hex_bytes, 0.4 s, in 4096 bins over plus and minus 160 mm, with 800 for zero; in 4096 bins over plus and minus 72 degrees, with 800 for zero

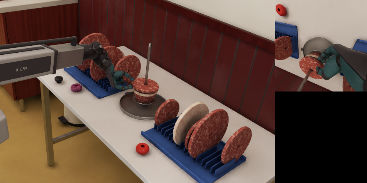R 25 753 1324, 97 20 11, -19 97 -15, 21, tips 14 31 121, 23 68 122, 5 67 123, -8 29 66, -17 31 58. Base. Camera 886, 4 52 86, 100 -7 0

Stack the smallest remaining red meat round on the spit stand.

85883A6B47CF827835B0F7FF7F480380F8048038168048047F27FB83F8017F7852800800800
